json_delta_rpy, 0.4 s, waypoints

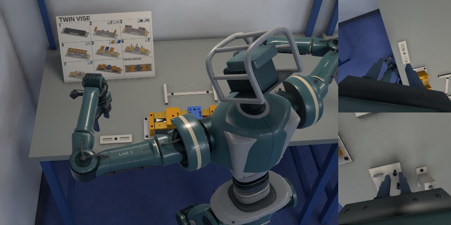R 411 -287 67, 0 -1 -100, 94 -34 0, 23. L 363 414 176, 0 0 -100, 66 -75 1, 61. Base. Camera -687 597 1409, 60 -26 -75, -41 -91 -1

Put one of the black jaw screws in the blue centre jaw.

{"right": {"position": {"x": 1.9, "y": 1.2, "z": -12.2}, "rotation": {"roll": 0.2, "pitch": -0.1, "yaw": 0.0}}, "left": {"position": {"x": 0.1, "y": -0.2, "z": 0.0}}, "base": {"forward": 0.1, "left": 0.0, "turn_left": 0.0}}
